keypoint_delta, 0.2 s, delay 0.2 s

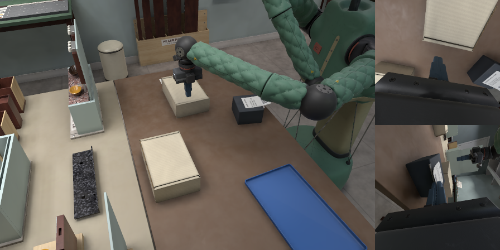R 337 756 1050, -96 25 -11, -25 -97 -3, 0. L -13 701 1021, 1 100 0, 95 -1 32, 0. Base. Camera 845, -2 65 76, 100 2 0

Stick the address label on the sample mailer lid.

R494434515502502499501502499 L502498501504500501495500498 B500500500
